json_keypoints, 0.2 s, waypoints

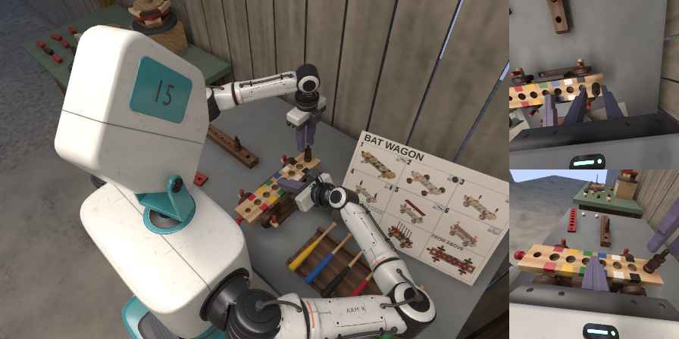R 448 63 121, 2 87 -49, 100 -2 0, 0. L 589 83 177, 1 0 -100, 100 -1 1, 36. Base. Camera -34 -402 987, 41 50 -76, 71 -70 -9
{"right": {"points": [446.3, -41.8, 179.4, 438.2, 63.2, 120.9, 458.2, 62.8, 120.9]}, "left": {"points": [587.6, 83.4, 297.1, 616.3, 82.8, 177.3, 560.7, 83.5, 176.9]}, "base": [0.0, 0.0, 0.000]}

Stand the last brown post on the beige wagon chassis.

{"right": {"points": [447.3, -41.0, 173.3, 438.8, 62.9, 113.1, 459.3, 62.6, 113.0]}, "left": {"points": [578.6, 118.0, 299.1, 611.2, 117.1, 179.2, 546.6, 117.8, 179.0]}, "base": [-0.2, 0.0, 0.000]}
